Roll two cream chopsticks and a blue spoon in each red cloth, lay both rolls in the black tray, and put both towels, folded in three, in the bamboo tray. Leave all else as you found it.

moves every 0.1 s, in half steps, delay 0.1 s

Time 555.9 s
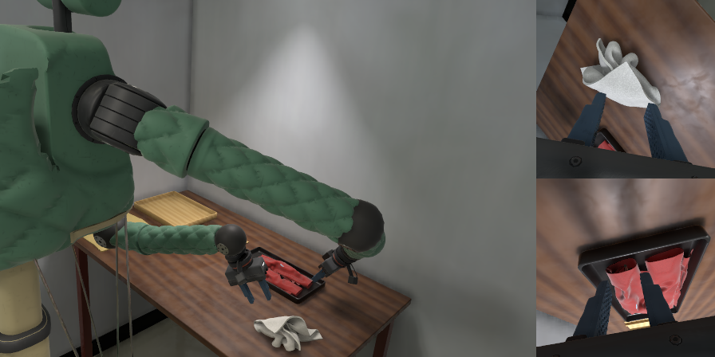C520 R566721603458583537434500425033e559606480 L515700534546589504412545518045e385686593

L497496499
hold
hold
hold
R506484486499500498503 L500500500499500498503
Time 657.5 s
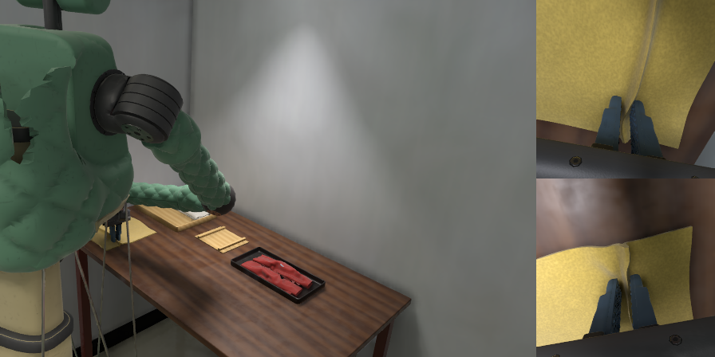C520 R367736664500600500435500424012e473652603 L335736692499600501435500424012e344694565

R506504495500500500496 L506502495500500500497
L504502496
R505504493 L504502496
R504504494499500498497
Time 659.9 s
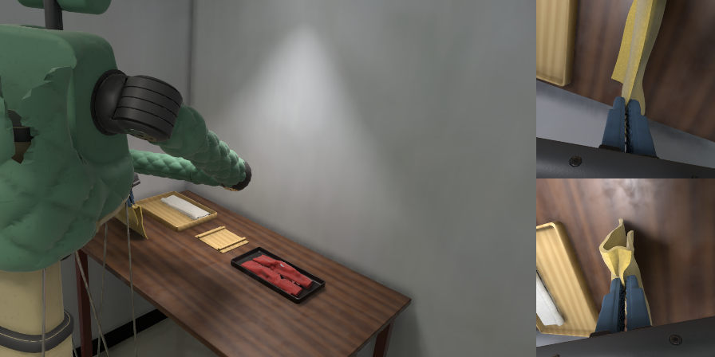C520 R381698676519596521437528428005e485632614 L349698704517596522437528428004e348692574

R530458525509500491500 L528460526510500493500
R531460527507500492500 L532460529508500494500e483494537
R535462530508500494500 L535460530508500494500e471496541
R536468531506500495500 L534466532508500494500
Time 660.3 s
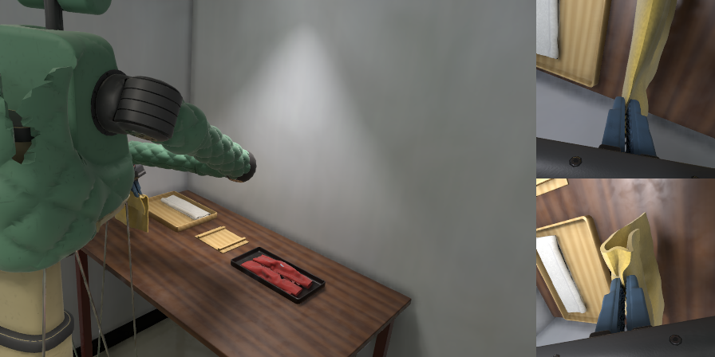C520 R387690682524593527439536430005e488625617 L355690710522594528438535430004e350690579

R537472533506500495500 L537472533508500494500
R537478535506500495500 L537480533506500495500
R539488534 L538486532
R537492535504500498500 L538490537
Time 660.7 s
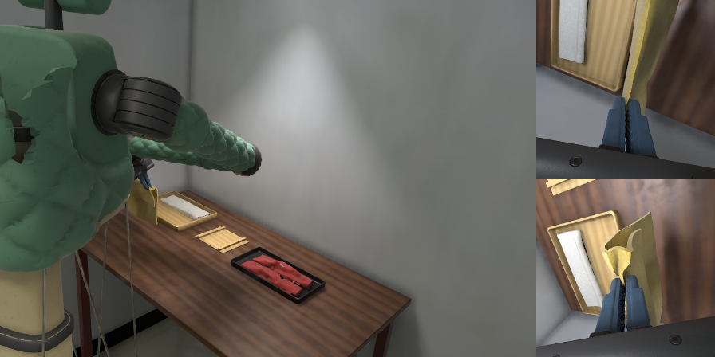C520 R395684690527591531440541431005e492620618 L363684718526591532440541432004e351689585

R536492538e513484503 L536494538502500499500
R536494538e511484504 L536494538
R535498534e507490501 L535496534
R531504531 L531502531
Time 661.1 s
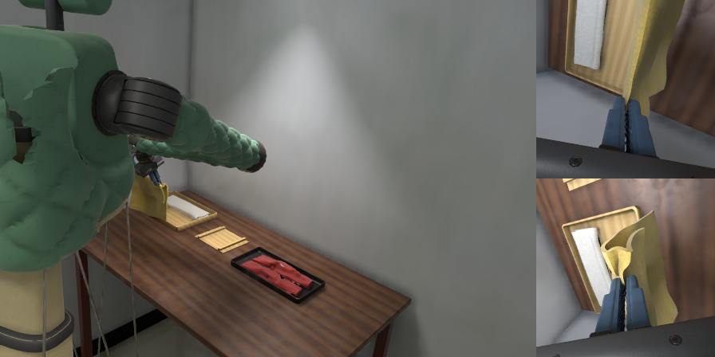C520 R403684698528591532441543432005e496617618 L371684726527591532440542432004e355686593

R528506529 L527508527
R522508522 L521506521
R515506513 L513504513
R509502505 L507502505
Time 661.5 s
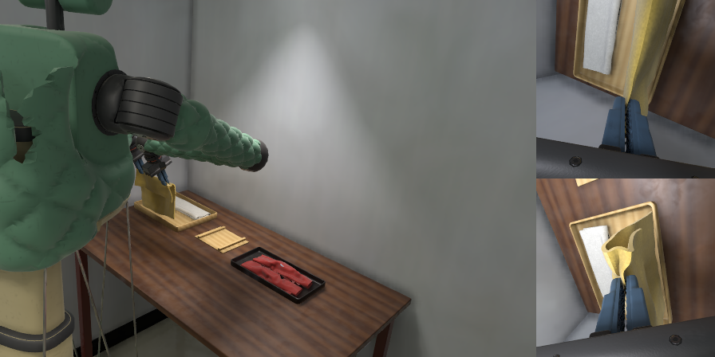C520 R409686705528591532440542432005e497616618 L377685733527591533440542432004e358683597

L503498501
hold
hold
hold
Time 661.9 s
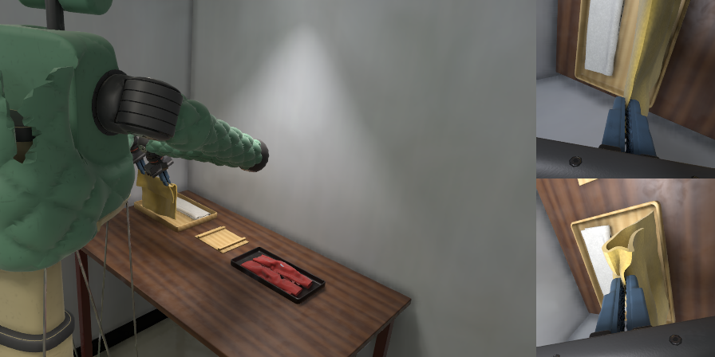C520 R410686706528590532440543432005e497616618 L378686734527591533440542432004e358683598

hold
hold
hold
hold
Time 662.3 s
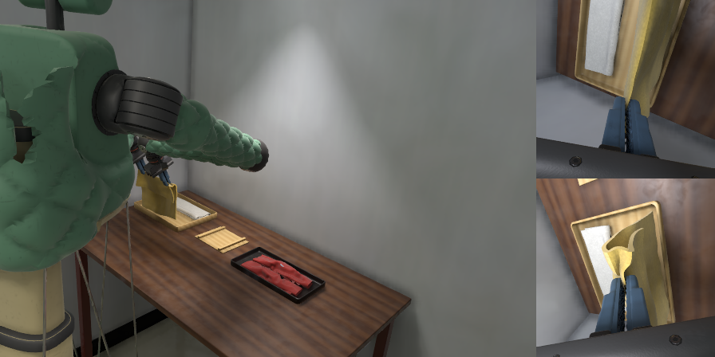C520 R410686706528590532440543432005e497616618 L378686734527591533440542432004e358683598

hold
hold
hold
hold
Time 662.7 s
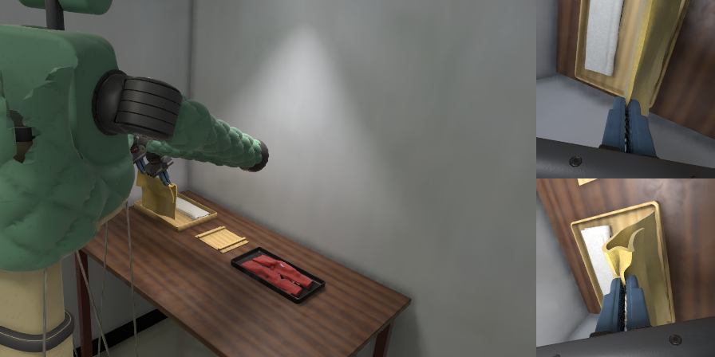C520 R410686706528590532440543432005e497616618 L378686734527591533440542432004e358683598

hold
R503504501 L504502500
R507510505 L506510504
R510518506 L508518507
R511524508 L509522509
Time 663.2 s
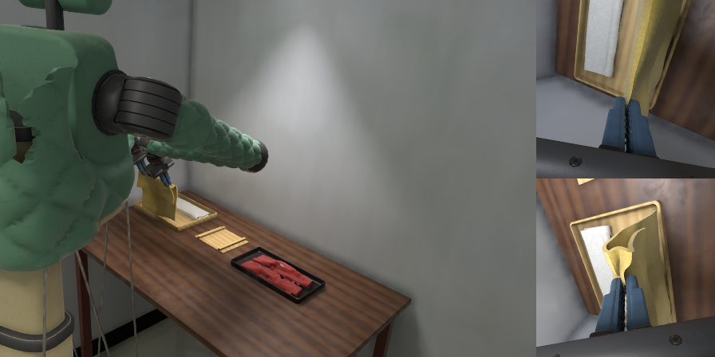C520 R411688707528590532440543432005e497617618 L379688735527591533440542432004e358683598

R511526508 L511524508
R508524507 L511524508
R512522510 L512522510502500499500
R515518513504500498500 L513518513504500498500
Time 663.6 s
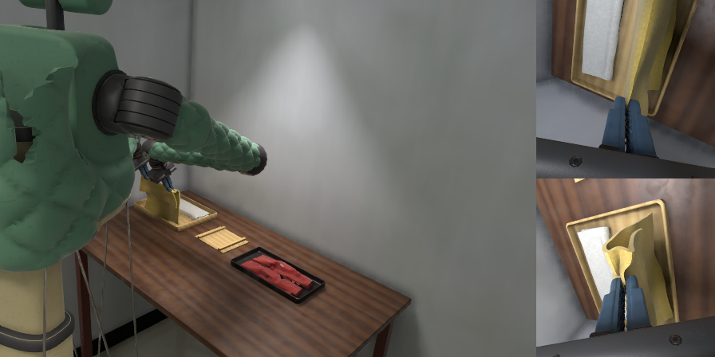C520 R413695710528591532441543432005e496619617 L381694738527591533440542432004e359682598

R517514516e489500505 L516514514504500498500
R518514518503500496500 L518514518504500496500
R519512520504500496500 L519514520
R519514520 L520514519504500498500
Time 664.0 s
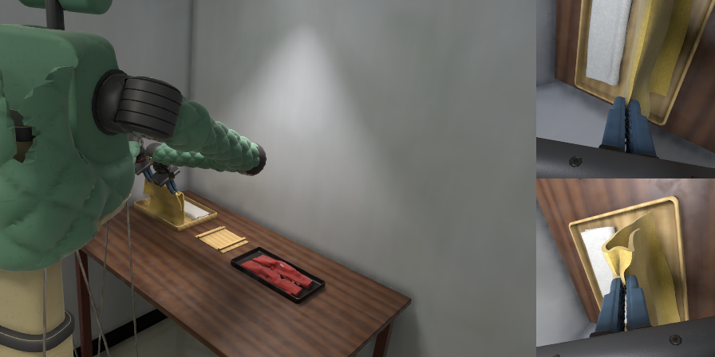C520 R417699714530589534441545433005e495619617 L385699742529589535441545433004e360681600

R518514518504500498500 L520512519505500497500
R520514517504500498500 L518514518
R517516516504500498500 L517514516
R517516516 L517516516502500499500
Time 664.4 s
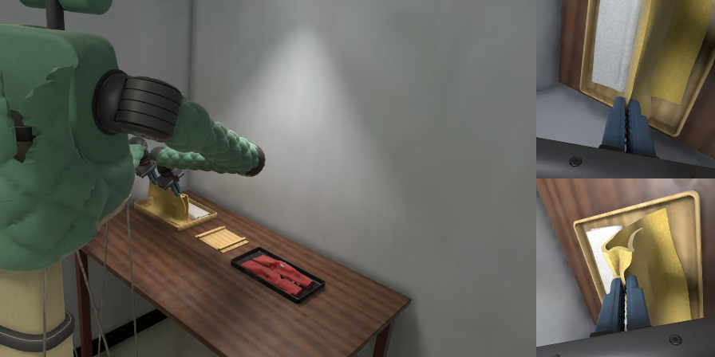C520 R421703718531588536442547434005e495620617 L389703746530588536441547434004e361680602

R517518516 L517518516504500498500
R515518517502500499500 L516518514
R514518515504500498500 L514518515
R516518514 L514518515501500497500
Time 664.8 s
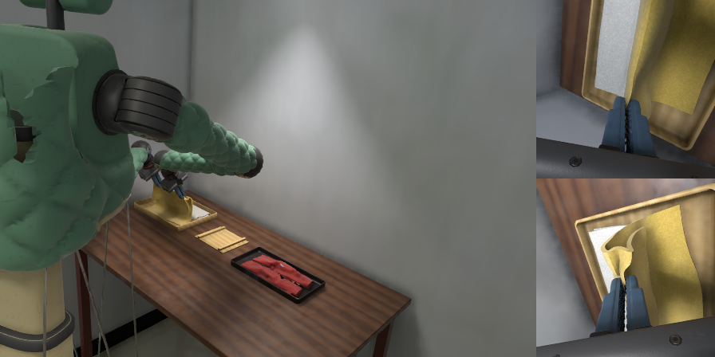C520 R424707723532588536442548434005e493622617 L393707750530588537442548434004e362679604

R515518513 L516518514
R516518514501500497500 L516516514504500498500
R513518513e478504509 L513516513
R512516512504500498500 L512516510
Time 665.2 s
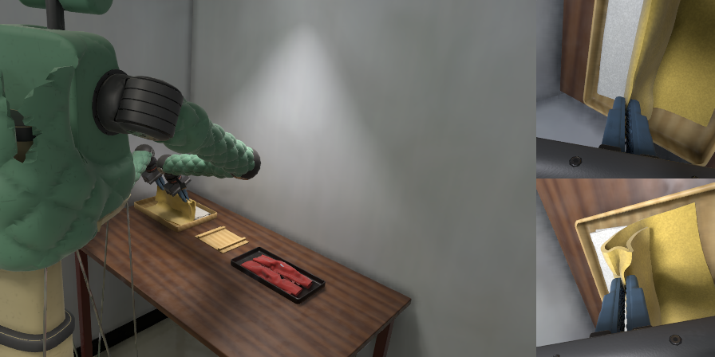C520 R428713726533587537443549434005e491623617 L396712754531587538442549435004e362677607

R509510509 L508512507
R506508504 L507506505
L504500503502500499500
hold
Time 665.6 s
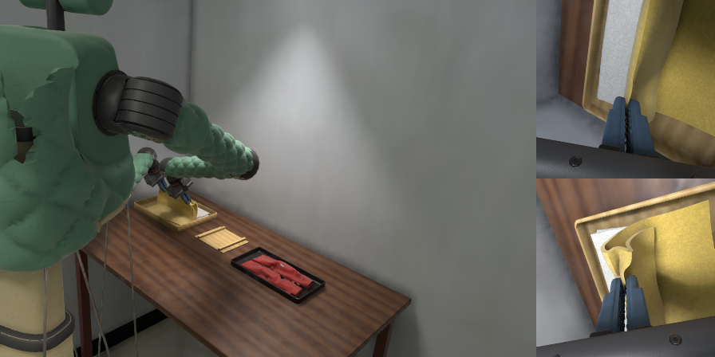C520 R430716728533587538443550435005e490624617 L398715756531587538442550435004e363677609

hold
hold
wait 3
R497498495502500499500 L496498493502500499500
R494500492503500496500 L493500490503500496500
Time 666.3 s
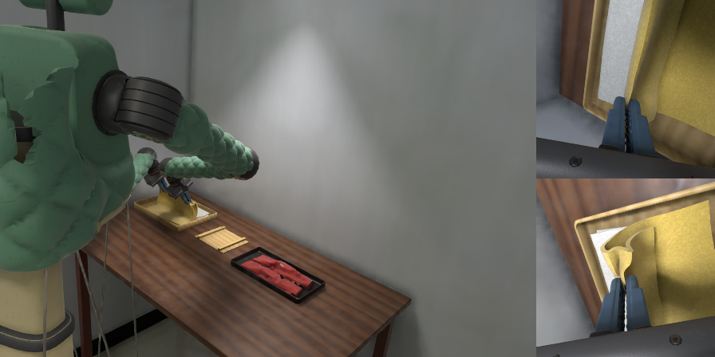C520 R429716728533587538443550435005e490624617 L398715756532587539442550435004e363677609

R491504487504498496500 L490504485504500496500
R488506484504498496500 L487504482505498497500
R489506483505498497500 L486506480505498497500
R487504482505498497500 L487506482504498496500
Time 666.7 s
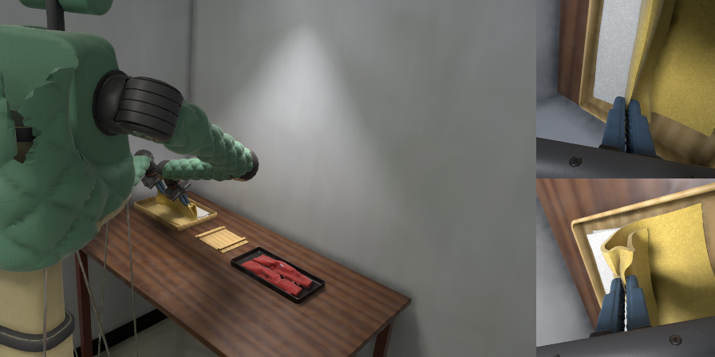C520 R428717726535585540445553436005e489625617 L396717754533585541444553436004e362679605

R488506481504500496500 L487506482504498496500
R487508482504500496500 L486506480504500496500
R488508484504498496500 L486506480505500497500
R488506484504498496500 L487508482505498497500
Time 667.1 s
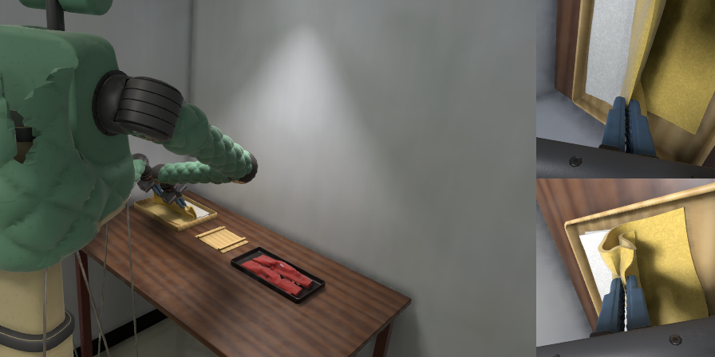C520 R425719723536583543447556437005e489627616 L392719750535583544446556437004e360682599

R488506484505500497500 L488508484504498496500
R489508483505500497500 L488508484504498496500
R490510485504498496500e483506502 L489508483504498496500
R490510485504498496500 L489510483505500497500
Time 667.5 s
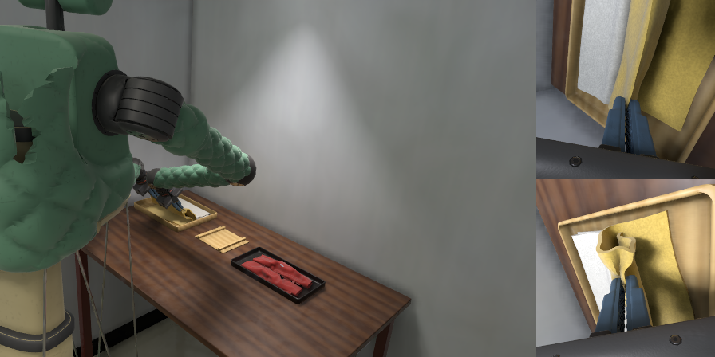C520 R422721720538580546448560439005e488629615 L389721747537580547448559439004e359684594

R490510485504498496500 L488510484505500497500
R489512483505498497500 L488514484506498495500
R490512485505500497500 L490512485506498495500e478508495
R491514487504500496500 L490512485e465510497
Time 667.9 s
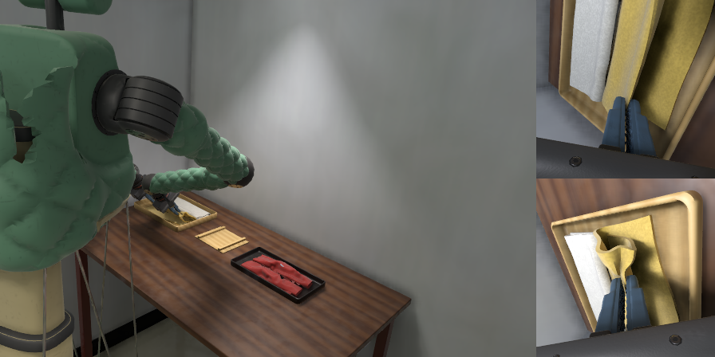C520 R419724717539578549451563440005e486631615 L387724744539578550450563440004e357686589

R492512488504498496500 L489512487505500497500e465508502
R493508490505498497500 L490510489504500496500e470506502
R494506492504500498500 L495508489503500496500e481502503
R496506493 L498504492e492500506
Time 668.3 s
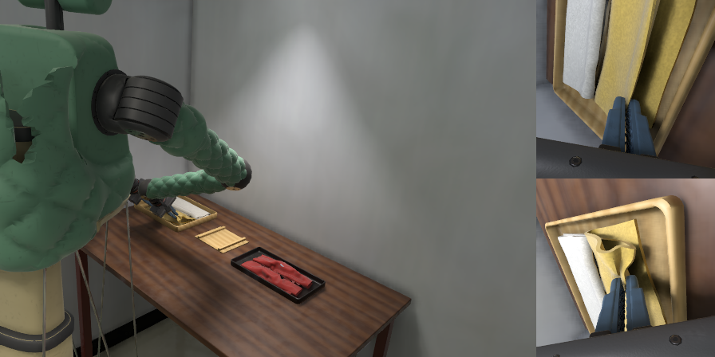C520 R418728715541575552453566442005e484633614 L384728741540575552452566442004e350689586

R499502494 L500500496502500499500
hold
hold
hold
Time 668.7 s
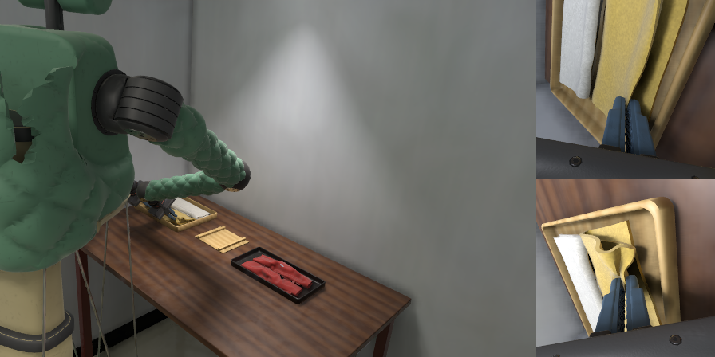C520 R417729714541575552453567442005e484634614 L384729740541574553453567443004e349689585

hold
R503496496 L503496496
R505496493502500499500 L505496493
R507498492 L507496492
R509498491 L507496492
R507498492 L507496492
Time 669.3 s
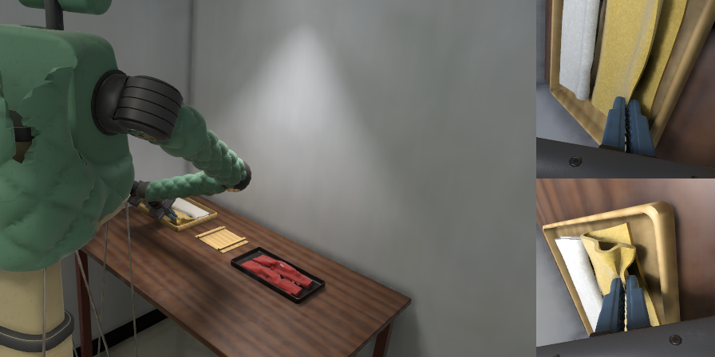C520 R418729713542574552453567442005e484634613 L385729740541574553453567443004e349689584

R508498494 L507498492
hold
R503496496 L503496496
hold
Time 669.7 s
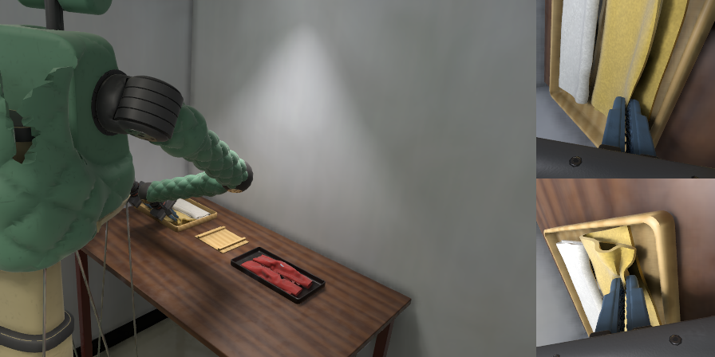C520 R419729712542574552453567442005e486634613 L386729739541574553453567443004e350689583

hold
R501496497500500500512 L501496497500500500513
hold
hold
hold
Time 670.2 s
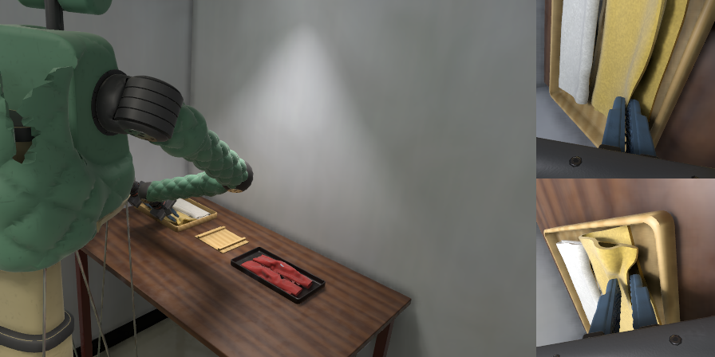C520 R419729712542574552453567442017e486634613 L386729738541575553452567442004e350689583

hold
hold
hold
hold
R496490493 L496490493
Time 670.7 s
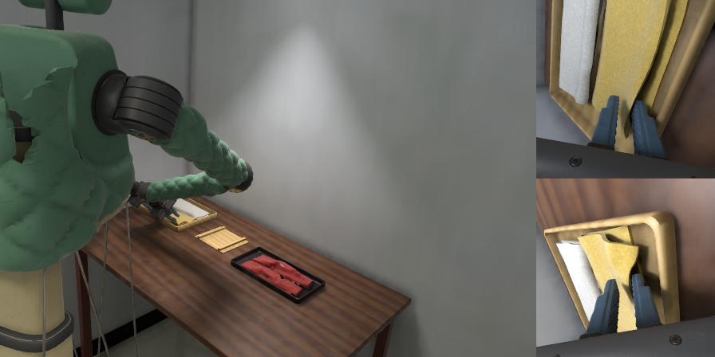C520 R419729712542574552453567442017e486634613 L386729738541574553453567443017e350689583

R493480486 L491480487
R488472479 L488470479
R483466475500500500506e501490506 L485466474500500500506
R482462473 L483462475
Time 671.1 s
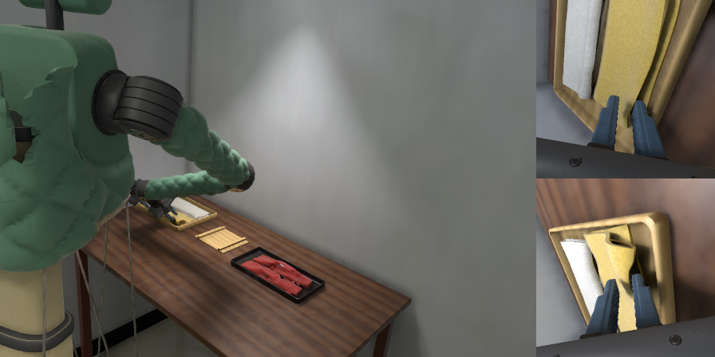C520 R417725709542574552453567442017e487633613 L384725735541574553453567442017e349690581

R483460475500500500514 L484460477500500500514
R486462476 L485462478
R490462476500500500520 L487462478500500500506
R493464477 L488464479
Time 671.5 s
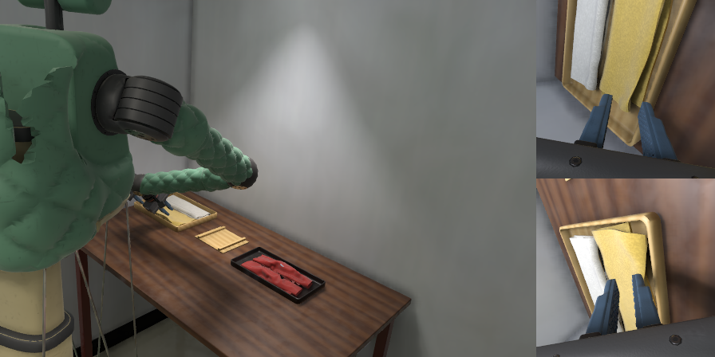C520 R413717704541574552454567442017e490631613 L380717731541575553453567442037e348691576

R494466479500500500513 L489466483500500500503
R496474484e503490505 L492472488
R498480487 L495480489
R499488494 L499488494
